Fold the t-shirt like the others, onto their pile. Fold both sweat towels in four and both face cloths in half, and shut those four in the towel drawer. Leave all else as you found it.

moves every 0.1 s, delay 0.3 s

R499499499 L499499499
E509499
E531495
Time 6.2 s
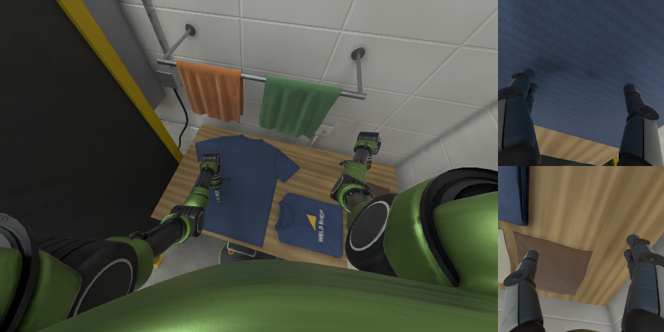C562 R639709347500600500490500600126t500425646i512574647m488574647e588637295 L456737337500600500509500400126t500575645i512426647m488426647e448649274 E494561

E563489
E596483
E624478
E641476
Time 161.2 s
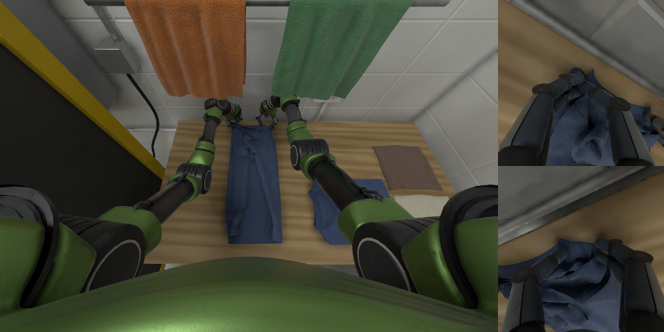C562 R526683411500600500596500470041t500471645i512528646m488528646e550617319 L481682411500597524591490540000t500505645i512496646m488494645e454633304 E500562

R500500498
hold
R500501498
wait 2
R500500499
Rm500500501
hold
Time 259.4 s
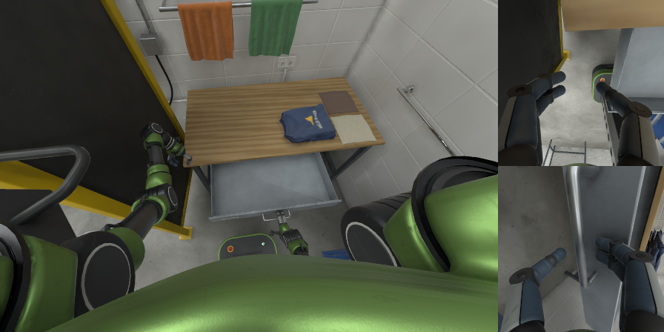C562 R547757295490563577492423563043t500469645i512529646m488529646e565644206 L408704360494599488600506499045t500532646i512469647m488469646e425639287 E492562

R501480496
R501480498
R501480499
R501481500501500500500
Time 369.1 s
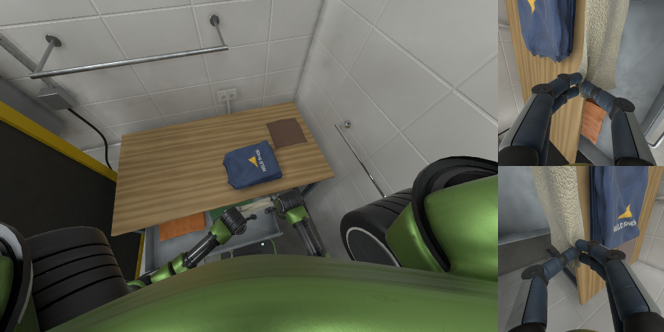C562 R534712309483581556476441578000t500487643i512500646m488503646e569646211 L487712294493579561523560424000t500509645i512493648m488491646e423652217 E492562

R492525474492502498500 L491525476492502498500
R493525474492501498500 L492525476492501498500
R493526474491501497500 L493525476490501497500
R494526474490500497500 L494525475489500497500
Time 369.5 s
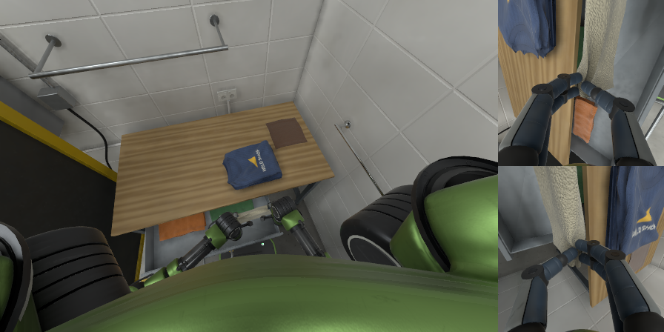C562 R530720299486586549477449583000t500487643i512500646m488502646e576646214 L483720286496584553523553418000t500509645i512493648m488491646e419650213 E492562

R494526474488500497500 L494526474488500497500
R496527474488500497500 L495527474488500497500
R497528475487500497500 L496528475488500496500
R498529477488500497500 L498529476488500496500
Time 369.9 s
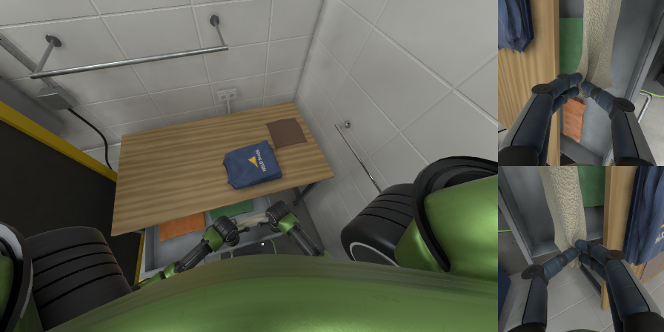C562 R528728292489590541476457587000t500487643i512500646m488502646e579646217 L481728279498589545524544414000t500509645i512493648m488491646e419649211 E492562

R500529479488500497500 L500529479488500496500
R502531481488500497500 L502530481488500497500
R504532484488500497500 L503532484488500497500
R504530487489500497500 L503530487490500497500
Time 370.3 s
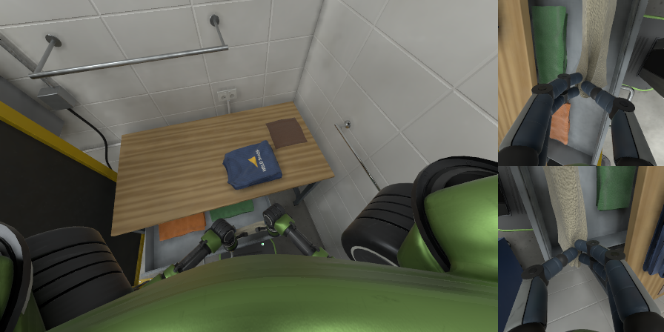C562 R527737284492595529475470592000t500487643i512499646m488502646e579648221 L480737271502594534525532409000t500509645i512494648m488492646e419649210 E492562

R503520492 L502521492493500498500
hold
hold
R500501499
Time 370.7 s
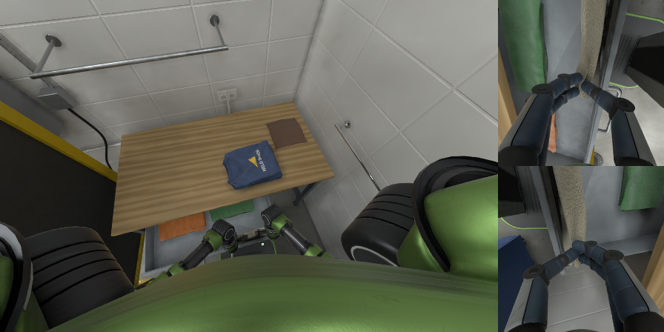C562 R528746279495598517474482595000t500489643i512496644m488502646e575650225 L481746266505597522526520406000t500509645i512494648m488492646e423650211 E492562

hold
hold
hold
hold
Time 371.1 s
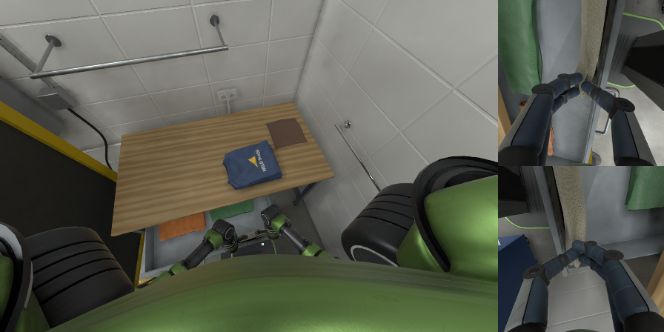C562 R529748278496599515474484595000t500489643i512496644m488502646e574651227 L481748265506598520526518405000t500509645i512494648m488492646e425651212 E492562

hold
R500500500
hold
hold
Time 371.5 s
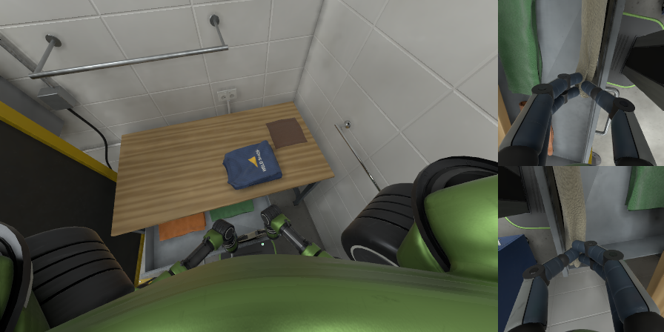C562 R529748278496599515474484595000t500489643i512496644m488502646e574651227 L481748265506598520526518405000t500509645i512494648m488492646e425651212 E492562

hold
hold
hold
hold
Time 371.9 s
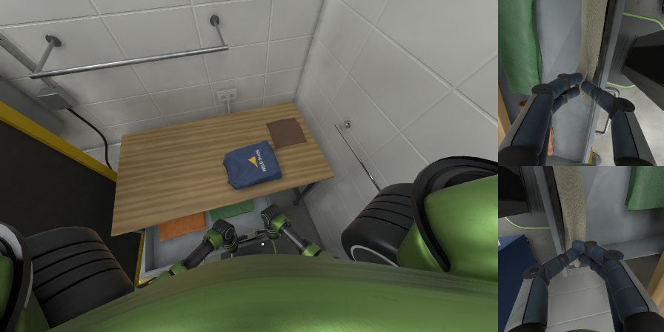C562 R528748278496599515474484595000t500489643i512496644m488502646e574651227 L481748265506598520526518405000t500509645i512494648m488492646e425651212 E492562

hold
R500508504 L499507504
R499515509499499499500 L499514508499501500500
R498519514 L497518513
R496518517 L496518517
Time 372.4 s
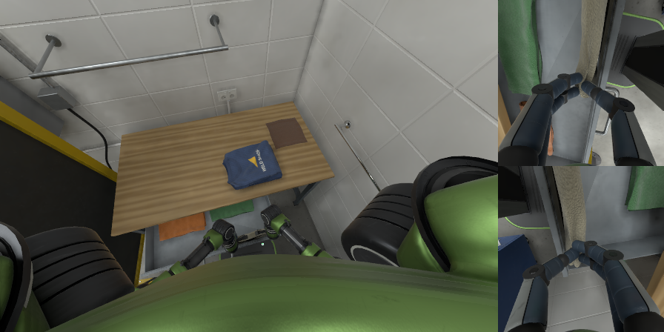C562 R528748278496599515474484595000t500489643i512496644m488502646e574651227 L481748265506598520526518405000t500509645i512494648m488492646e425651212 E492562

R495517520 L495517520499500500500
R494516522499500500500 L494516521499500500500
R494515522 L494516522499500500500
R494515522 L493515522499500500500
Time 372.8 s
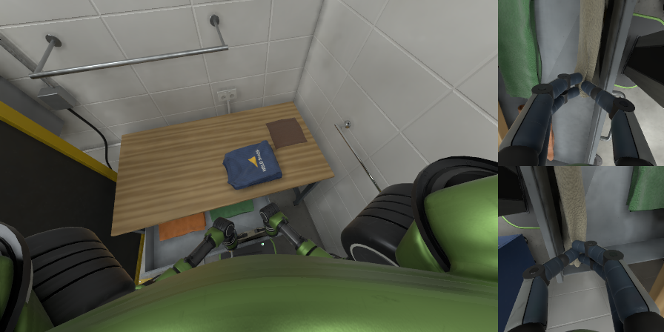C562 R528754282496599514473485595000t500489643i512496644m488502646e569653232 L481753269506598519526517405000t500509645i512494648m488492646e430653215 E492562

R494516522 L493516521
R494516521 L494516521
R495517521 L494517520
R495517520 L494518520
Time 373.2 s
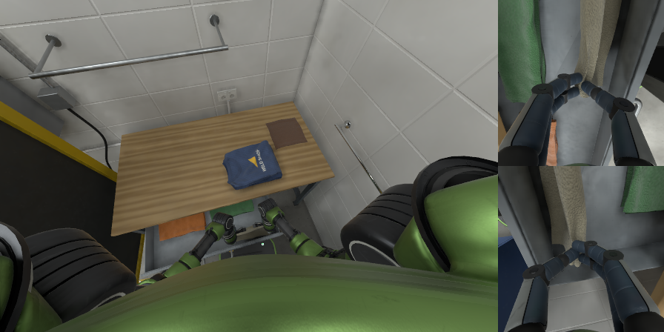C562 R526759289496599514473486595000t500489643i512496644m488502646e563655239 L479759276506598518526516405000t500509645i512494648m488492646e436654220 E492562

R495518519 L495518519
R495518519 L495518519
R495519518 L495519518
R495519518 L494520518
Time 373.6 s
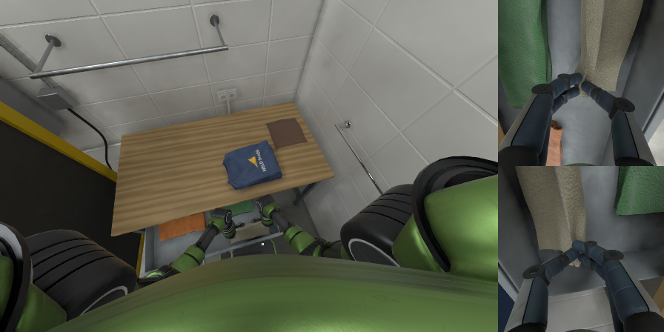C562 R524764295496599513473486595000t500489643i512496644m488502646e558656244 L477763282506598518526516405000t500509645i512494648m488492646e440655225 E492562

R495520517 L495520517
R496519515 L495519515
R497514511 L497514511
hold
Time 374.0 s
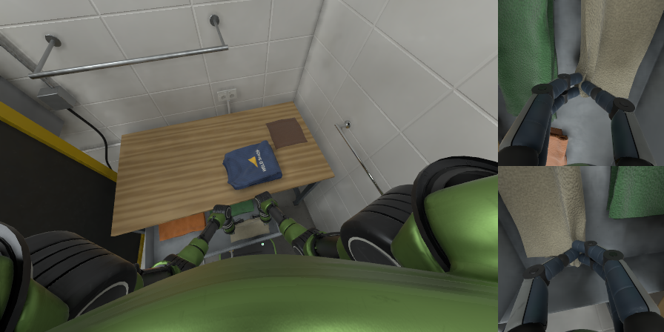C562 R523770301496599514473486595000t500489643i512496644m488502646e553656253 L476769288506598518526516405000t500509645i512494648m488492646e444656233 E492562

hold
R500501499
hold
L500500499
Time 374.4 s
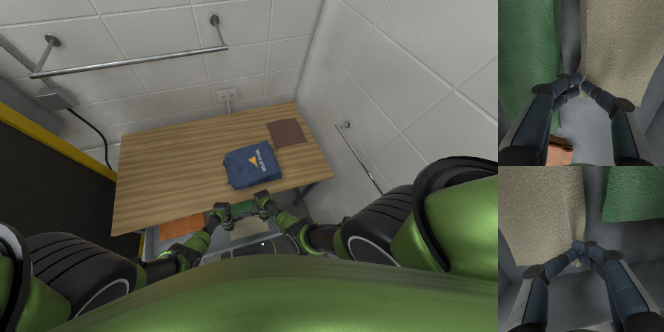C562 R522775305496599514473486595000t500489643i512496644m488502646e549655261 L474775292506598518526516405000t500509645i512494648m488492646e447656241 E492562

Li500515493m500510496
R500500500t500504498i500501499m500497497 L500500500t500492496i500507496m500504498
R500500501t500494501i500517502m500511500 Lt500505499i500493498m500493500
Rt500487503i500525502m500520501 L500499500t500515501i500484499m500485501
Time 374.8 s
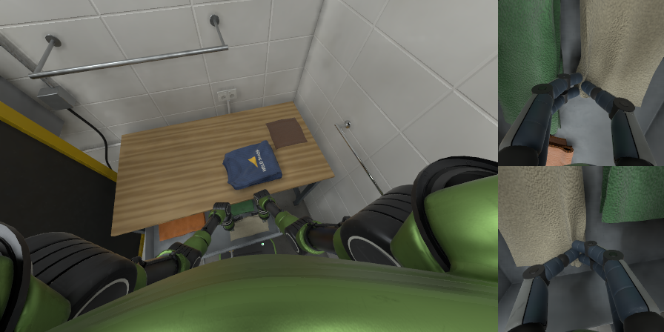C562 R521775305496599514473486595000t500489643i512496644m488502646e548655262 L474775292506598518526516405000t500509645i512494648m488492646e447656242 E492562

R500499501t500485503i500523502m500522501 L500499501t500517501i500482500m500485501
Ri500517501m500515501 Li500485500
R500498501t500495501m500507500 L499498501t500506500i500493500m500495500
R500498501t500499500 L499498501t500501500i500498500
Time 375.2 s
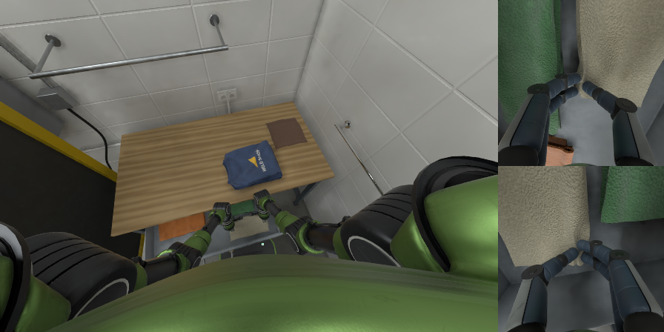C562 R521775305496599514473486595014t500482644i512512646m488514646e548655262 L474775292506598518526516405015t500517645i512485646m488483646e447656241 E492562

R500497501 L499497501
R499497501 L500497501i500501500
R499496500 L500496500
R500494500 L500493500
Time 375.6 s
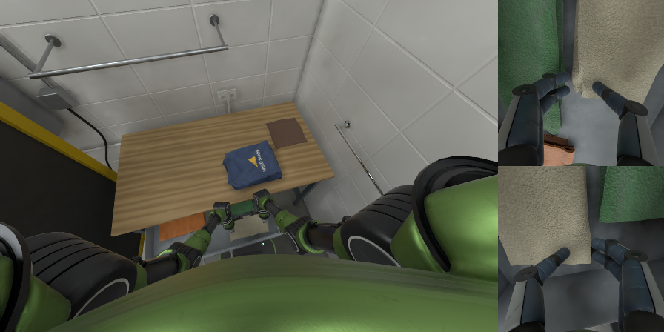C562 R521775306496599514473486595032t500475645i512524646m488524646e548655262 L474774293506598518526516405033t500526645i512475646m488476647e447656242 E492562

R500490499 L500490500
R501485499 L500485499
R501482498 L501482497
R500485498 L501485497
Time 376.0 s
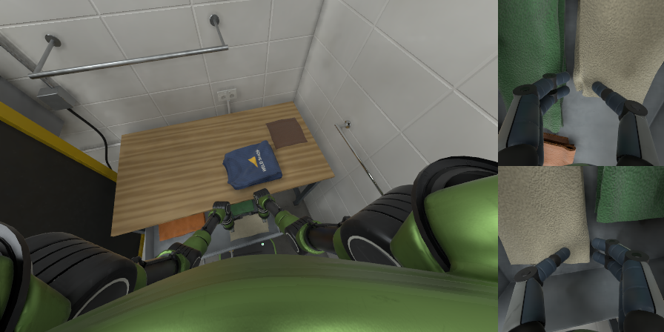C562 R521773306496599513473486595032t500475645i512524646m488524646e549655261 L474773293506598518526516405032t500525646i512476646m488476646e446656240 E492562

hold
L500496499
R500498499
hold
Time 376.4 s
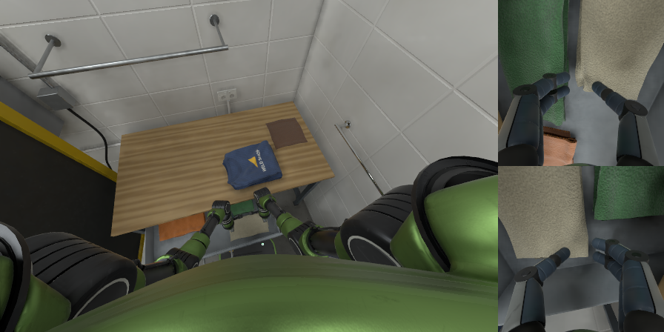C562 R521769306496599514473486595032t500475645i512524646m488524646e551656257 L474769293506598518526516405032t500525646i512476646m488476646e445656237 E492562

hold
R502481494502500500500t500495500i500505500m500504500 L501481494502500500500t500504500i500496500m500496500
R503463490504500501500m500505500 L503463490504500501500t500505500i500495500m500495500
R503449489507501502500m500504500 L503449489506500501500
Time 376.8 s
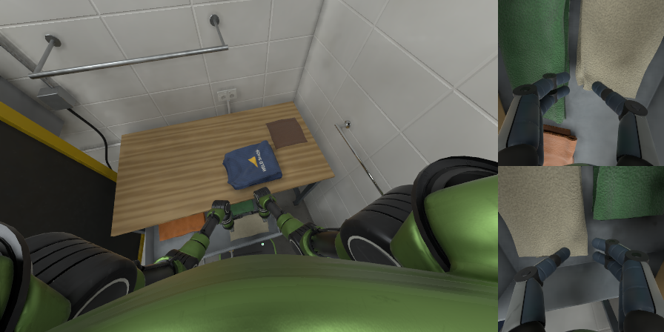C562 R521768306496599513473486595032t500475645i512524646m488524646e551656256 L474768293506598518526516405032t500525646i512476646m488476646e445656236 E492562

R503444491508501502500 L503444491507499502500
R506444498509500503500 L505444498509499502500
R510445506510499503500 L509445506510499503500
R516447516511499503500 L516447516511499503500
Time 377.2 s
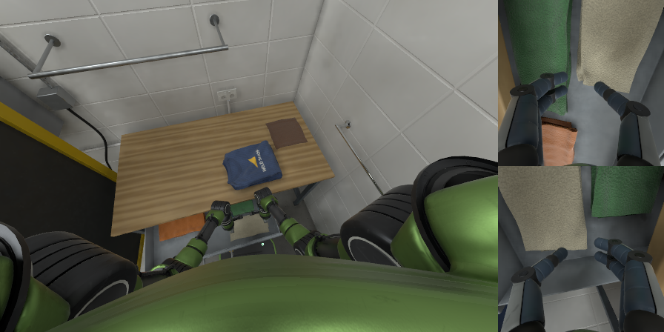C562 R522757304495598518474482595041t500470645i512528646m488528647e558656244 L475757291505597522525520405041t500530646i512472647m488471647e440655224 E492562

R522448523511499503500 L521449524511498503500
R525451529511499503500 L524452529511498503500
R527455532511498503500 L526455532511498503500
R526460534511499503500 L525460533511499504500
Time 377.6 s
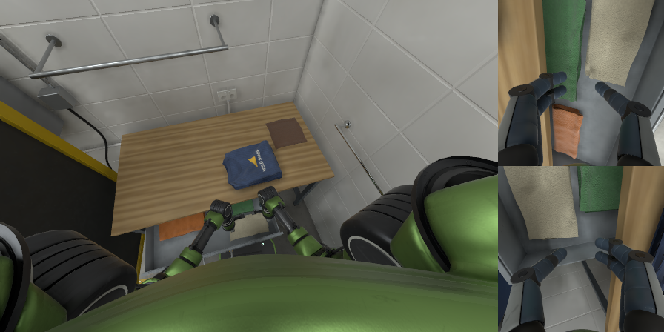C562 R524742306492596527474472593042t500470645i512529646m488529647e563655236 L477742293502595531526529408042t500530646i512471647m488471647e437654219 E492562

R524464536510499502500 L524463535510499503500
R522467539509499502500 L522467537510499503500
R521469543509499502500 L521469540509499502500
R520471547509499502500 L520472543509499503500
